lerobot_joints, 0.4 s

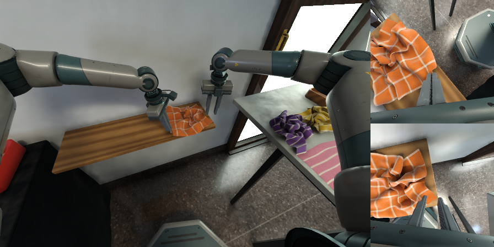R joints 98 36 -100 95 -83 83 -118, 645 -195 67, 0 3 -100, -9 -100 -3, 30. L joints 103 24 -110 104 102 -62 -32, 575 30 42, -1 -20 -98, -96 29 -5, 2. Torso joints 545. Base. Head -6 46. Camera 136 -9 521, 69 -7 -72, -10 -100 0
{"right_j1.pos": 98.3, "right_j2.pos": 36.3, "right_j3.pos": -99.9, "right_j4.pos": 94.7, "right_j5.pos": -83.3, "right_j6.pos": 82.9, "right_j7.pos": -117.5, "right_grip.pos": 24, "left_j1.pos": 103.4, "left_j2.pos": 24.3, "left_j3.pos": -110.5, "left_j4.pos": 104.1, "left_j5.pos": 102.1, "left_j6.pos": -61.8, "left_j7.pos": -32.3, "left_grip.pos": 2, "t1.pos": 545.1, "forward.pos": 0.0, "left.pos": 0.0, "turn_left.pos": 0.0, "pan.pos": -5.7, "tilt.pos": 45.8}

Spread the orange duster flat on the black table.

{"right_j1.pos": 97.7, "right_j2.pos": 37.0, "right_j3.pos": -100.5, "right_j4.pos": 96.2, "right_j5.pos": -84.3, "right_j6.pos": 81.8, "right_j7.pos": -107.9, "right_grip.pos": 24, "left_j1.pos": 103.4, "left_j2.pos": 24.3, "left_j3.pos": -110.5, "left_j4.pos": 104.1, "left_j5.pos": 102.1, "left_j6.pos": -61.8, "left_j7.pos": -32.3, "left_grip.pos": 4, "t1.pos": 545.1, "forward.pos": 0.0, "left.pos": 0.0, "turn_left.pos": 0.0, "pan.pos": -5.7, "tilt.pos": 45.8}
